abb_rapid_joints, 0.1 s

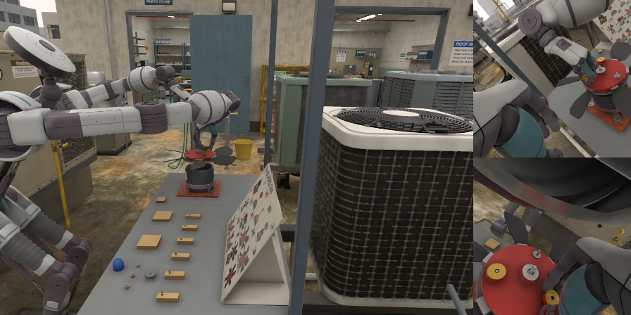R joints 123 -7 -88 40 123 -111 -116, 759 188 215, 0 1 -100, -99 17 0, 20, tips 22 37 153, 34 76 155, 9 78 155. L joints 150 84 -102 115 97 -67 6, 637 415 329, 1 0 -100, -89 46 0, 27, tips 21 -35 153, 34 -81 155, 9 -82 155. Torso joints 378. Base. Camera 752 -1294 637, 10 94 -31, 99 -10 2
T_ROB_R: MoveAbsJ [123.3,-7.3,-87.9,40.2,123.2,-110.7,-116.1], vmax, fine, tool0;
T_ROB_R: g_MoveTo 19.9;
T_ROB_R: Set_thumb [21.8,36.6,153.3];
T_ROB_R: Set_index [34.1,76.2,155.1];
T_ROB_R: Set_middle [9.2,77.5,154.5];
T_ROB_L: MoveAbsJ [150.4,83.5,-101.6,115.0,96.7,-67.3,5.5], vmax, fine, tool0;
T_ROB_L: g_MoveTo 26.5;
T_ROB_L: Set_thumb [21.3,-34.7,152.9];
T_ROB_L: Set_index [33.8,-81.2,154.6];
T_ROB_L: Set_middle [9.1,-82.0,154.8];
Set_torso [377.6];
Set_base [0.0,0.0,0.0];

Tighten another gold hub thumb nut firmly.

T_ROB_R: MoveAbsJ [123.5,-7.7,-88.2,39.7,123.0,-111.5,-116.2], vmax, fine, tool0;
T_ROB_R: g_MoveTo 3.3;
T_ROB_R: Set_thumb [21.7,48.6,150.3];
T_ROB_R: Set_index [33.1,73.2,153.1];
T_ROB_R: Set_middle [9.3,74.5,152.5];
T_ROB_L: MoveAbsJ [150.4,83.6,-101.5,115.0,96.7,-67.3,5.5], vmax, fine, tool0;
T_ROB_L: Set_thumb [21.5,-35.0,153.1];
T_ROB_L: Set_index [33.3,-81.4,154.6];
Set_base [0.0,-0.1,0.0];
